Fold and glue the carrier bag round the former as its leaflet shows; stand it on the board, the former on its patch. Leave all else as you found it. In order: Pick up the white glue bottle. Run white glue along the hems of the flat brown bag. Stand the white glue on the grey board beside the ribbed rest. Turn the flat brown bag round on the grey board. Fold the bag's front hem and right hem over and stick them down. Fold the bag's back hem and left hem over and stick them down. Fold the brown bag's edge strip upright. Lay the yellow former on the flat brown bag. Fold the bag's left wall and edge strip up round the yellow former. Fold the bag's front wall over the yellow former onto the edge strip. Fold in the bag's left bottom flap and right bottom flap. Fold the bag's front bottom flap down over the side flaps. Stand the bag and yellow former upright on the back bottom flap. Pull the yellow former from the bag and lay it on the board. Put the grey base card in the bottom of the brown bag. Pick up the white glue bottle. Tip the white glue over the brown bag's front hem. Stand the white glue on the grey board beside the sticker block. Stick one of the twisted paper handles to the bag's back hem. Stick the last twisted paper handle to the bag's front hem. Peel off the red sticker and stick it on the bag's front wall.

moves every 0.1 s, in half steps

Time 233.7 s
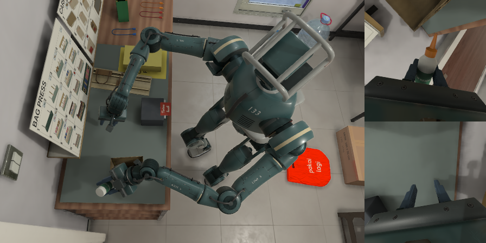C565 R450790368469595496405469491044e495726440 L456766292419553477549541423034e571744282

L501498498
hold
hold
R498498499502500501500 L521496495508498503500
R495494497506500502500 L555492485523496509500
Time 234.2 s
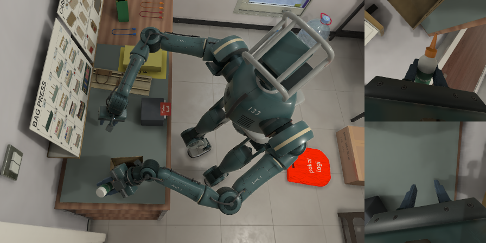C565 R450790368469595496405469491044e495726439 L457766292418553477549543424034e573744280

R493490493509500504500 L580492480532496513500
R494490491509500504500 L585498486537496514500e585534442
R493492495508500503500 L580502500538496512500e582530452
R493494495508500503500 L575504511539496510500e576532465
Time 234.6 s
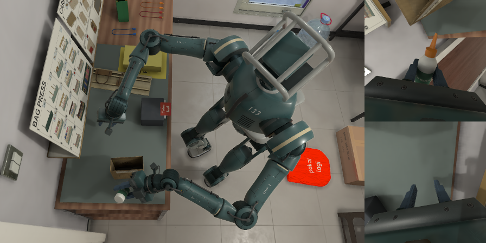C565 R448788367467594502406468489044e495724435 L474765289414550487547565440034e589751269

R493494495506500502500 L571508518539496510500e570536476
R496494495506500502500 L566512524539496510500e565536484
R497496498 L561514531540496509500
R496498499503500502500 L558514536541496507500
